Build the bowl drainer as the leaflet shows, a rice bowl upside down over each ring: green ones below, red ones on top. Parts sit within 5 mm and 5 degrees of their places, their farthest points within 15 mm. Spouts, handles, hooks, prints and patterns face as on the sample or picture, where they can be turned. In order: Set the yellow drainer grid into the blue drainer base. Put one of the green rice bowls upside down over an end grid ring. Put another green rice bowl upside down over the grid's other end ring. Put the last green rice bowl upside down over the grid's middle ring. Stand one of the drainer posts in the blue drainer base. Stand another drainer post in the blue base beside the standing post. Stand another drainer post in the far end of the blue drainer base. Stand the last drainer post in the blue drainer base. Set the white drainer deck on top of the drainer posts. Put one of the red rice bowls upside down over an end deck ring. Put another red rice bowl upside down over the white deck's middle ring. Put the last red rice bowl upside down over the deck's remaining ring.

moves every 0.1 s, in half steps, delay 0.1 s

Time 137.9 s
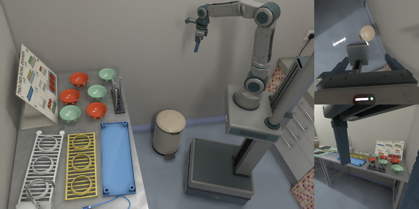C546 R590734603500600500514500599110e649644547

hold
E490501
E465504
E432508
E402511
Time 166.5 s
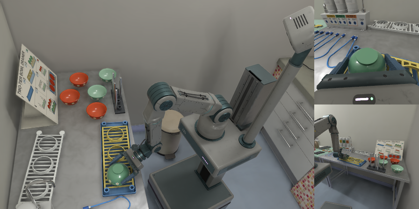C546 R485802415425542449443498582108e528690441

hold
R500506500499500496510
hold
hold
R500500500
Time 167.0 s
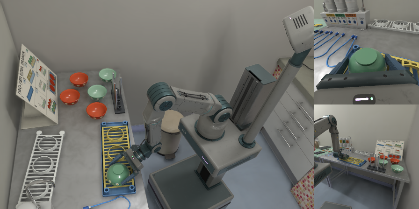C546 R485803415426543449443499582110e528690441

hold
hold
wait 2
R500486500
R500470500
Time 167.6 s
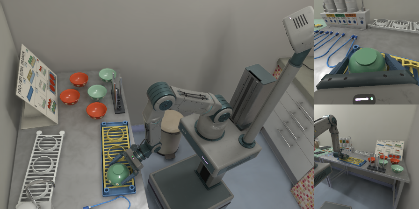C546 R485803415426543449443500582110e528690441

R498450502
R495436507504502499500
R486432516514504500500
R478434528526504500500
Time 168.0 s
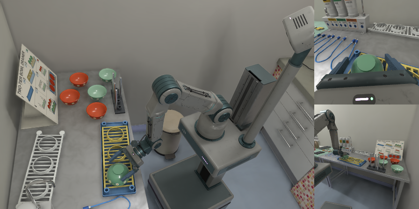C546 R484793415426544450443499582110e533680444

R461440549544506497500
R450446569558506493500
R446454580559504488500
R447462586558502485500
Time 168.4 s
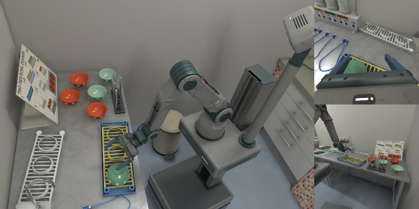C546 R477780425425558468446475580110e549663447

R446472594556500483500
R447480600552498482500
R447488610549496480500
R446496616547494478500
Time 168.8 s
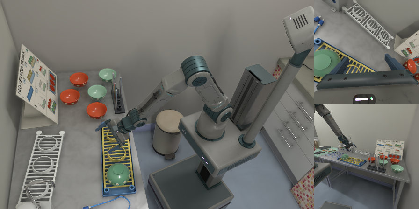C546 R467774442432573492442454567110e556659447

R446502620543492477500
R449508622541490475500
R451512623537490476500
R453514623532488475500
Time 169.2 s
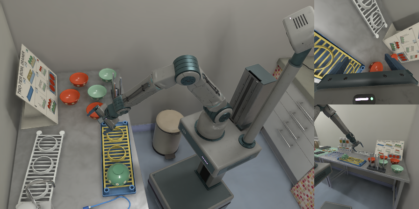C546 R454773471447583517428445544110e547663453

R455518625530488473500
R457522624528488471500
R461528622525488470500
R465530621525488470500
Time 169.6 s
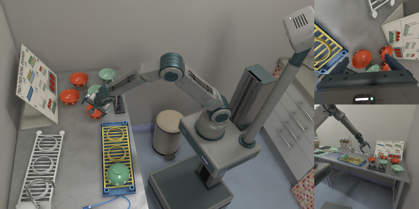C546 R444777498462587533415454525110e534672466

R474536616525490468500
R483542608525492468500
R494550600525494466500
R503552591523498466500
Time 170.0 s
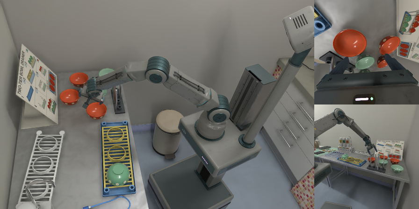C546 R438785523481587546404473511110e522688478

R510548571519500469500
R510540551516500473500
R509526531509500482500
R505514515505500491500
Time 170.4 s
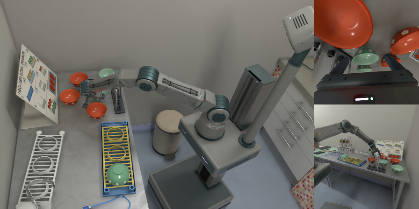C546 R440794538499582557400494508110e514707483

R503504506
hold
R500500500500500500500
hold
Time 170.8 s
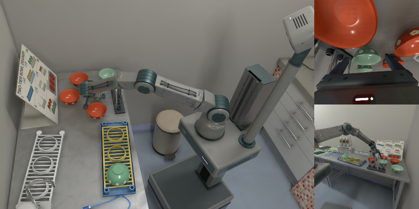C546 R440797541504580560400500508110e513710484

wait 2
R501510508
R503520520
R505532530
R505536532
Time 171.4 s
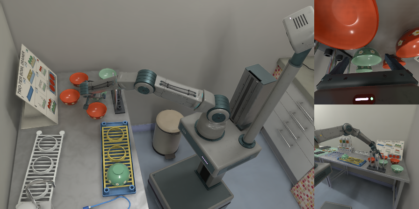C546 R441799543504580560400500508110e513712485

R503534530
R502530528
R504524526
R504516522
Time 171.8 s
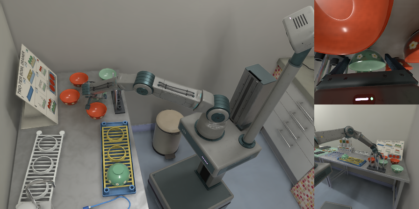C546 R441806549505580560400500508110e512718489

R500508512
hold
R500500500
R500498500500500500489
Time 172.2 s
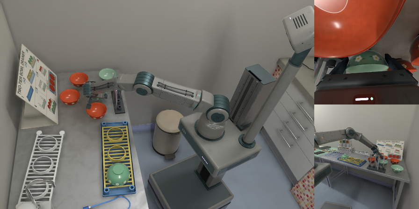C546 R442809552505580560400500508110e512720491

hold
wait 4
R500502500
R500504500
hold
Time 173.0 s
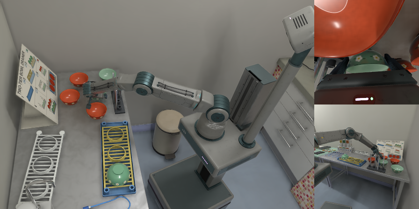C546 R442809552505580560400500508107e512720491

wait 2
R502492500
R500476498
R497450494501500506500
R495432485500500512500
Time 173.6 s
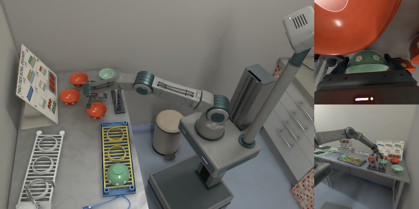C546 R442807552505580560400500508107e512718491

R489422469496500525500
R482424452492500538500
R481428432485500547500
R485436417480500554500
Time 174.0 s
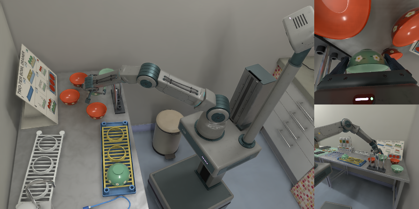C546 R439792546490581558402482508107e517700486

R491446408474500555500
R498456401472498553500
R505466396468494552500
R513474391463492548500
